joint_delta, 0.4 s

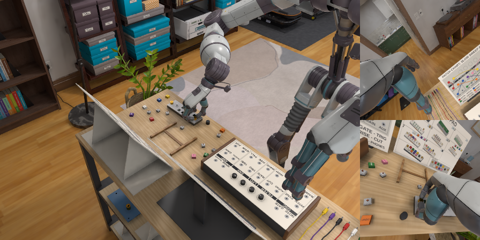R joints 46 51 -57 120 19 -76 71, 594 -201 23, 0 2 -100, 99 -16 -1, 2, tips 23 42 133, 27 73 135, 9 55 79. L joints 99 64 -59 88 73 -80 20, 771 487 483, 0 0 -100, -100 0 0, 119, tips 22 14 152, 30 -130 154, 6 -130 154. Torso joints 533. Base. Camera 1186 669 936, -38 -65 -66, -86 52 -1

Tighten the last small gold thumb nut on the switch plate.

R488422520487430294673498t501505498i501495497m500500500 L499500500501500500501500 B500500500
